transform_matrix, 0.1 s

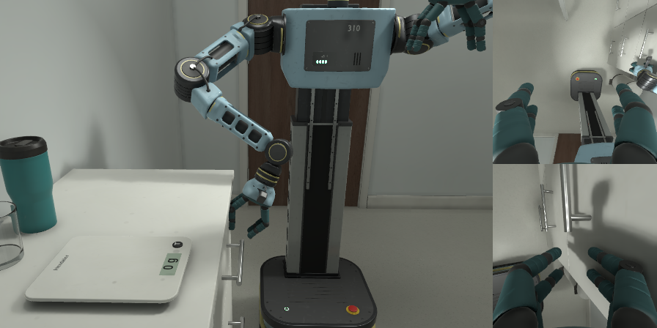R 399 -273 94, 17 -43 -89, -4 -90 43, 36, tips 19 -26 131, 19 26 131, -19 26 131, -19 -26 131. L 426 160 552, 0 0 -100, 0 -100 0, 112, tips 19 66 131, 19 -66 131, -19 -66 131, -19 66 131. Camera 1282 -238 592, -94 -2 -34, -3 100 0
right matrix: 0.986 -0.038 0.165 0.399 0.037 -0.903 -0.428 -0.273 0.166 0.427 -0.889 0.094; gripper: 0.036; thumb: 0.019 -0.026 0.131; index: 0.019 0.026 0.131; middle: -0.019 0.026 0.131; ring: -0.019 -0.026 0.131
left matrix: 1.000 0.001 -0.002 0.426 0.001 -1.000 0.000 0.160 -0.002 0.000 -1.000 0.552; gripper: 0.112; thumb: 0.019 0.066 0.131; index: 0.019 -0.066 0.131; middle: -0.019 -0.066 0.131; ring: -0.019 0.066 0.131

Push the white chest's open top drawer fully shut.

right matrix: 0.985 -0.036 0.166 0.400 0.038 -0.906 -0.422 -0.272 0.166 0.423 -0.891 0.094; gripper: 0.042; thumb: 0.019 -0.032 0.131; index: 0.019 0.032 0.131; middle: -0.019 0.032 0.131; ring: -0.019 -0.032 0.131
left matrix: 1.000 0.000 -0.001 0.426 0.000 -1.000 0.001 0.159 -0.001 -0.001 -1.000 0.552
